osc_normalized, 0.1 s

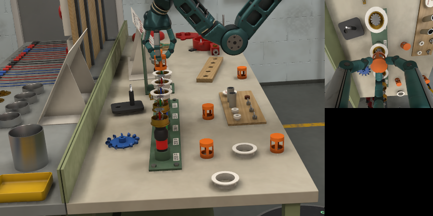R 542 14 236, 0 0 -100, -86 50 0, 33, tips 0 -25 152, 22 13 152, -21 12 152. Base. Camera 346 1665 668, 11 -93 -35, -99 -9 -7

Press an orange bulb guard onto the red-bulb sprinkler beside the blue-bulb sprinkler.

[0.002, 0.000, -0.006, 0.000, 0.000, 0.000, 0.75, 0.000, 0.000, 0.000, 0.000, 0.000, 0.000, 0.000, 0.000, 0.000, 0.000, 0.000, 0.000]
